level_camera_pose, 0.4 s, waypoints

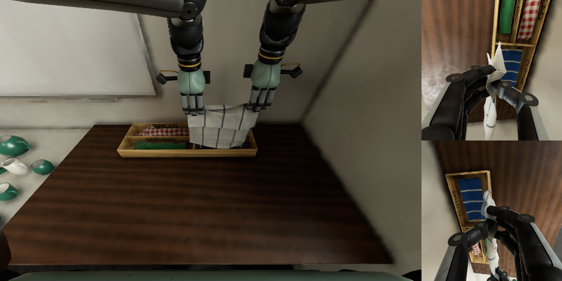R 148 261 416, 0 99 13, 1 13 -99, 0, tips 0 -3 142, 23 1 144, 0 13 148, -23 2 144. L -56 278 419, -1 99 13, 0 -13 99, 3, tips 0 7 143, 23 -6 145, 0 -13 147, -23 -6 145. Base. Head 0 46. Camera 616, 0 72 69, 100 0 0
R537565354500599513501513401000t500500500i500500500m500500500r500500500 L486570355499599513500487599003t500500500i500500500m500500500r500500500 B500500500 E500500

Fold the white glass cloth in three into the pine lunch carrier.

R536565353500599513501513401000t500510495m500486495r500498499 L485569354500599514500486599000t500489495i500503498m500511496r500503499 B507494500
